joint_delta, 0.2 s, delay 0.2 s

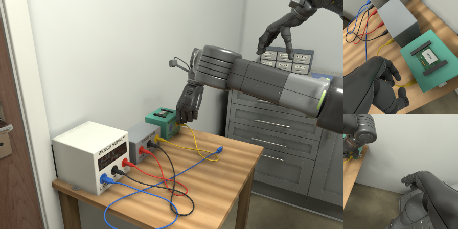R joints 127 29 -80 112 -94 98 -98, 433 -57 303, 0 0 -100, 100 0 0, 96, tips 15 -12 123, 21 106 124, 4 106 125, -13 107 122, -28 104 102. L joints 108 21 -109 67 93 -94 156, 609 180 65, 20 -28 -94, 32 -89 33, 7, tips 18 -31 106, 18 -63 108, 6 -43 74, -10 -41 66, -22 -39 59. Torso joints 208. Base. Camera -91 867 501, 69 -61 -39, -66 -75 1

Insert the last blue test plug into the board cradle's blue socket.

R501500500499500500499500t500500500 L571564465738417522360506t500504501i500496500m500500500r500500500l500500499 B500500500
